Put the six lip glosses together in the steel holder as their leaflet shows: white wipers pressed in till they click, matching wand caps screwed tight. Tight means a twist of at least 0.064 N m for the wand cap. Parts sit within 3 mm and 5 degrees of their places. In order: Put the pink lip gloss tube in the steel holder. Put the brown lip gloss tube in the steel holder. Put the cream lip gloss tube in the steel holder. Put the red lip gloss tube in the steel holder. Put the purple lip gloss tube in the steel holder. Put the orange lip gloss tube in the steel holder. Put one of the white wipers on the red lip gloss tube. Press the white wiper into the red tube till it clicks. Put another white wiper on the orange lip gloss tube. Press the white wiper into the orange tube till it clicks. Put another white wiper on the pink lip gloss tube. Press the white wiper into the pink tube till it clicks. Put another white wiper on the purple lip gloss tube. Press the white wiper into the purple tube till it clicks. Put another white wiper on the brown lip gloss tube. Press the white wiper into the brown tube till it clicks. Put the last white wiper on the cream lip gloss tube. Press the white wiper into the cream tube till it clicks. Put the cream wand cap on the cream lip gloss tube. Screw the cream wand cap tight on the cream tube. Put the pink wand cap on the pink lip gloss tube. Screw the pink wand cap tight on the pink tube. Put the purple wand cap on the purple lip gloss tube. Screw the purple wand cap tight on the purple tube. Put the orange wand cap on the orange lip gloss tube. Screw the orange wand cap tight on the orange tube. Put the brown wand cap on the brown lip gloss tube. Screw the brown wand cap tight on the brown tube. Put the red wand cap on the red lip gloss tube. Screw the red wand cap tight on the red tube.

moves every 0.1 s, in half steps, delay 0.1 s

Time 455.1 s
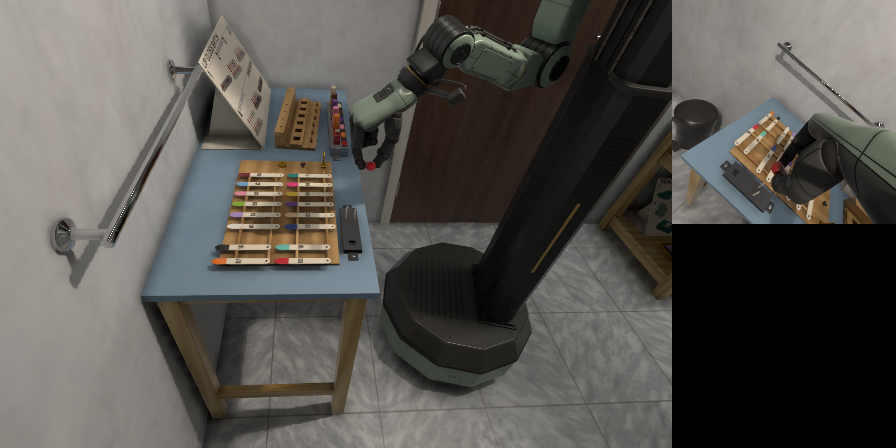C544 R523610418501600499402501480004t520541648i521574650m509554576r487552568e623573473

R435496579495504502500
R437498582491504501500
R444500587489506500500
R447500591487508499500
R453500593484508498500
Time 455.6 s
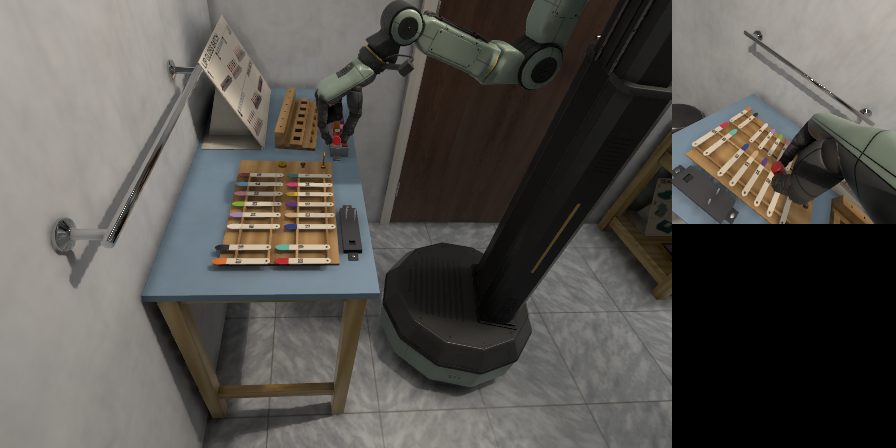C544 R505610440502599490401500484004t520541648i521574650m509554576r487552568e616573470

R455502596483508499500
R459504598481508499500
R461502599481508499500
R461504599481508499500
R462504597481508499500
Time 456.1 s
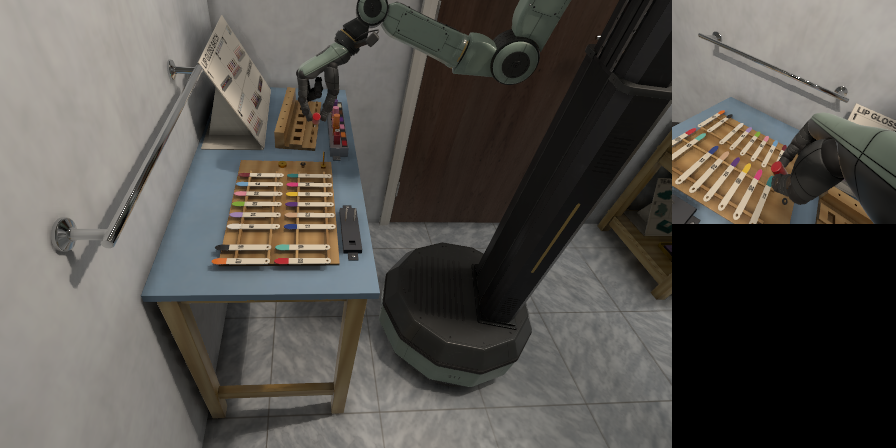C544 R493611466503596471400500491004t520541648i521574650m509554576r487552568e606572473

R462504597479508498500
R464504597478508500500
R463504599480510500500
R462508597483510499500
R467522584485508500500
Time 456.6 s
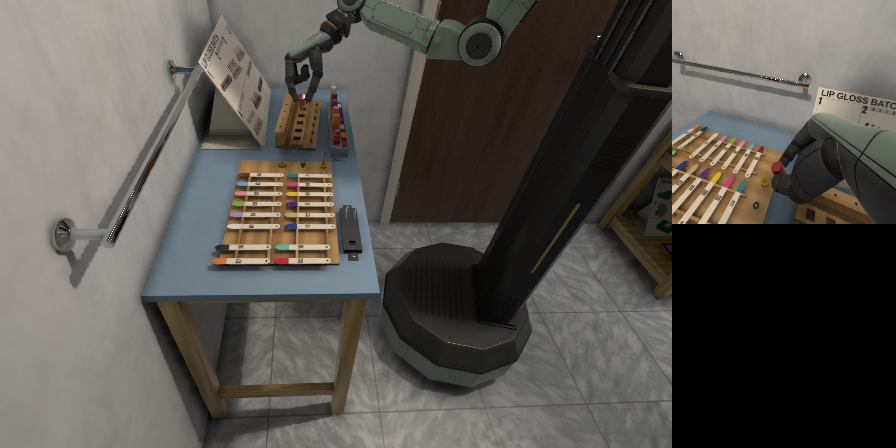C544 R482612493501587451400500499004t520541648i521574650m509554576r487552568e590568485

R474536567487506501500
R486544540491504501500
R493542517
R499526502
hold
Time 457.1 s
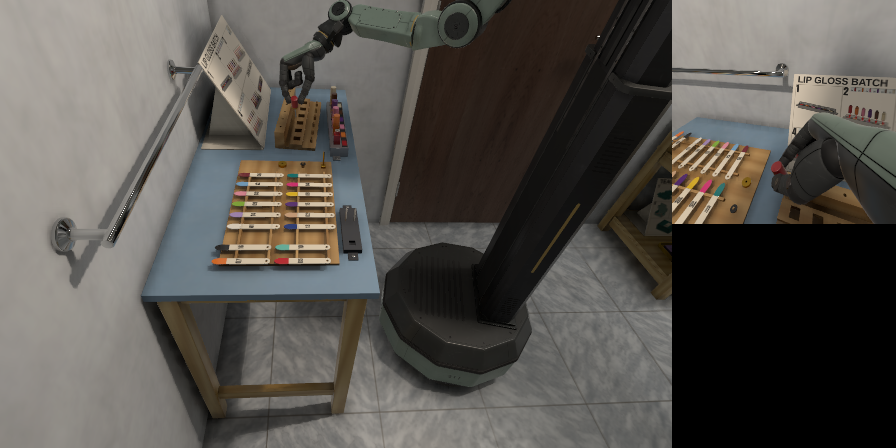C544 R477621505499582443400500502004t520541648i521574650m509554576r487552568e580562496

Rt502511496i502489497r500500499
Rt501507498i501493498
R500504500t501506499i501494499m500500501r500500501
R500520500m499499502
R498540499t501507498r500499502
